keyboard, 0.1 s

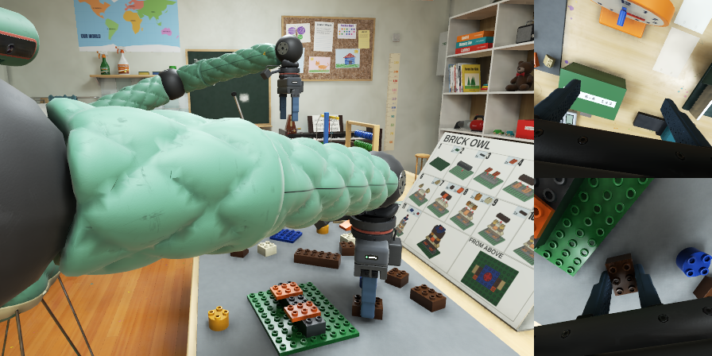R 162 333 536, 0 100 0, 26 0 96, 31. L 71 64 1204, 0 100 0, -26 0 97, 110. Camera 358, 0 22 98, 100 1 0

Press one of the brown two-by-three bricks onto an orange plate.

R> x10
